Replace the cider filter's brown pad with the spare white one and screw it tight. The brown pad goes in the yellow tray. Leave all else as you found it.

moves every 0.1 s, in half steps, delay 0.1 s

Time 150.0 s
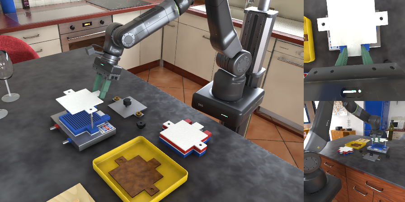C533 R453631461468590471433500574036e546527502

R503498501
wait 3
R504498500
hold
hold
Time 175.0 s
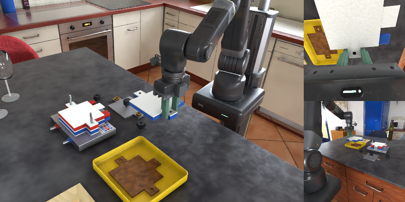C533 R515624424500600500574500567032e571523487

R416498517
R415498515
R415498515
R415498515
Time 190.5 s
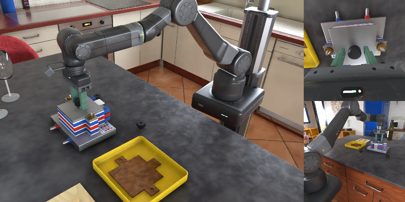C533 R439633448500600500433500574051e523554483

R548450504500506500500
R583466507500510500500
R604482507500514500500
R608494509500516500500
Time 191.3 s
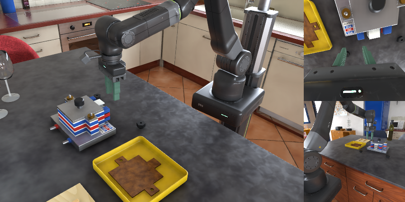C533 R471624450499600499445500584044e548530491

R595520507499512498500
R576544506500512500500
R544572505
R515590503
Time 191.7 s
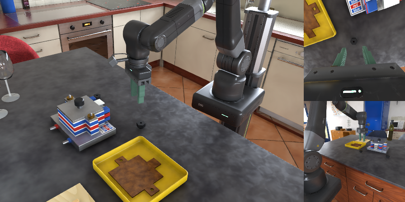C533 R492628451499600500454500589044e559524495

R501582502
R500558500
R501528502
hold
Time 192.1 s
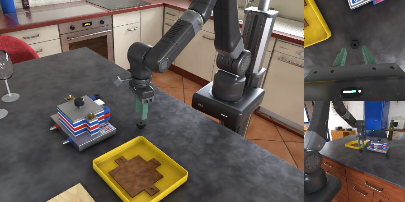C533 R493645451500600500455500589044e555528489

hold
hold
R503498501
hold
R501508502500502500500
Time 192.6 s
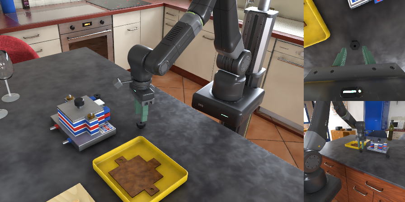C533 R493646451500600500455500589044e554528489

R501526502500504500500
R502540504500504500500
R502546504500504500500
R501540502
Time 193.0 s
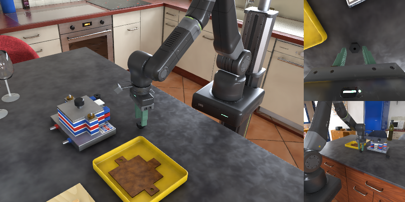C533 R493653452500600500457500590044e552530487

R501530502
R503518501
hold
R501500502
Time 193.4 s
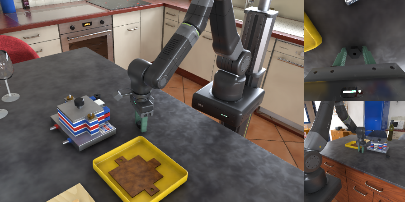C533 R493659451500600500458500591044e549533484

R501500502498500501460
R501500502500500500460
R503498501500500500460
R503498501500500500469
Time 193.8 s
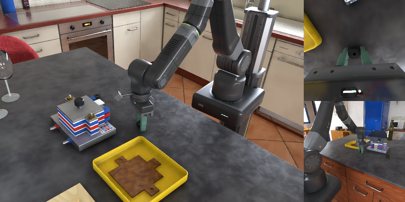C533 R493659452500600500458500591029e549533484

R501498502
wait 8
R501498502
hold
hold
hold
R501480502
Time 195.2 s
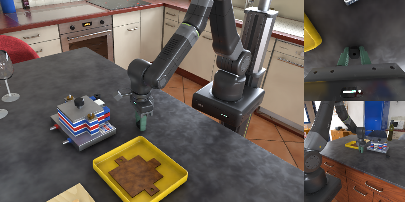C533 R493659452500600500458500591029e549533484

R501458502
R503432501
R503416501
R502406499
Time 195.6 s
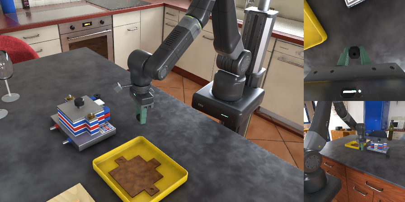C533 R493648452500600500458500591029e552530487

R500402500
R497402499500490500500
R490410499500476500500
R476442490500446500500
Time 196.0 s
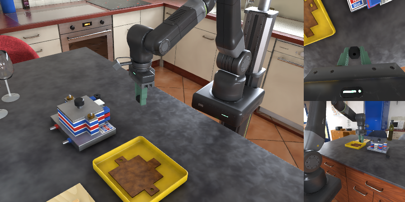C533 R493627451500600500453500588029e560524495

R464474484500418500500
R458494482502404499500
R458498482500402500500
R458498482500404500500
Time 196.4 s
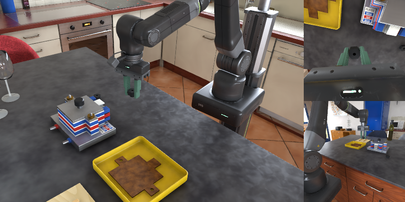C533 R484622448501600500411500545029e557525494

R457498485500404500500
R456500483498402501500
R458500482498402501500
R460498481501402502500
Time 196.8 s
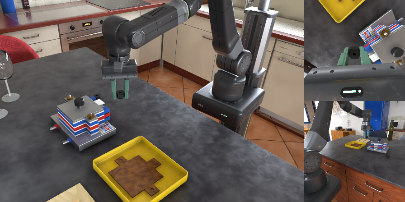C533 R475622444501600500403501474029e550530489

R458498482501402502500
R459498484498402501500
R459498484498402501500
R458498482500402500500
